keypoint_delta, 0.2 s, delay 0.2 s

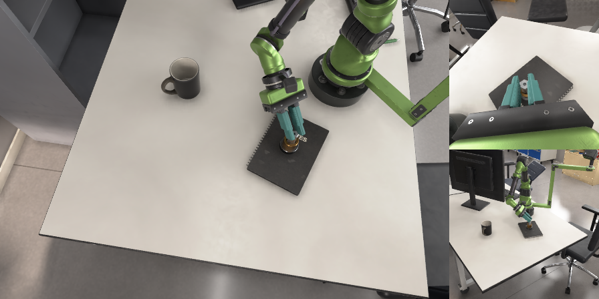R 171 679 329, 36 63 -69, -89 0 -46, 18. Camera 777, 0 92 38, 100 0 0

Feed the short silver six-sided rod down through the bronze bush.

R500510500491501495507500504
